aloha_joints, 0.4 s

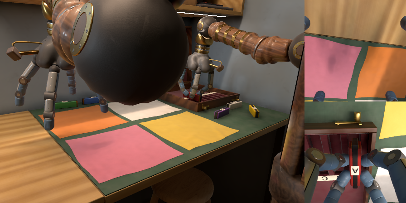R joints -31 6 28 99 2 -97 -52, 607 -175 64, 12 8 -99, 57 81 13, 28, tips 0 -24 177, 23 1 177, 1 23 177, -23 -1 177. L joints -46 -24 53 125 18 -102 -113, 438 386 128, 14 2 -99, 40 91 7, 195, tips 0 110 179, 110 0 179, 0 -110 179, -110 0 179. Torso joints 550. Base. Camera -223 471 324, 85 -46 -28, -47 -88 3
[-0.796, -0.411, 0.932, 2.187, 0.321, -1.774, -1.969, 1.00, 0.000, 0.110, 0.179, 0.110, 0.000, 0.179, 0.000, -0.110, 0.179, -0.110, 0.000, 0.179, -0.536, 0.100, 0.487, 1.726, 0.027, -1.686, -0.904, 0.14, 0.000, -0.024, 0.177, 0.023, 0.001, 0.177, 0.001, 0.023, 0.177, -0.023, -0.001, 0.177, 0.550, 0.000, 0.000, 0.000]

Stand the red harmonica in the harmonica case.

[-0.796, -0.412, 0.931, 2.187, 0.321, -1.774, -1.969, 1.00, 0.000, 0.110, 0.179, 0.110, 0.000, 0.179, 0.000, -0.110, 0.179, -0.110, 0.000, 0.179, -0.530, 0.102, 0.490, 1.699, 0.037, -1.667, -0.911, 0.06, 0.000, -0.017, 0.173, 0.014, -0.007, 0.172, -0.007, 0.013, 0.172, -0.013, 0.007, 0.172, 0.550, 0.000, 0.000, 0.000]
